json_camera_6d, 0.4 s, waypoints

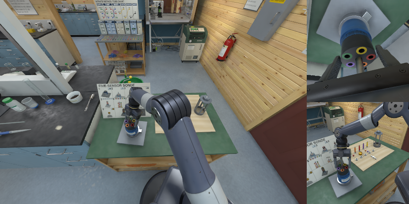R -154 134 706, -25 83 49, 77 48 -43, 84. Base. Head 33 49. Camera 774, 0 -66 -75
{"arm": {"position": [-0.154, 0.134, 0.706], "rotation": [0.595, -0.271, 0.757, 0.765, 0.480, -0.429], "gripper": 0.084}, "base": [0.000, 0.000, 0.000], "head": [0.572, 0.847]}

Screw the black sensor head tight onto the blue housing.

{"arm": {"position": [-0.154, 0.134, 0.706], "rotation": [0.613, -0.259, 0.746, 0.748, 0.495, -0.442], "gripper": 0.069}, "base": [0.000, 0.000, -0.001], "head": [0.570, 0.847]}
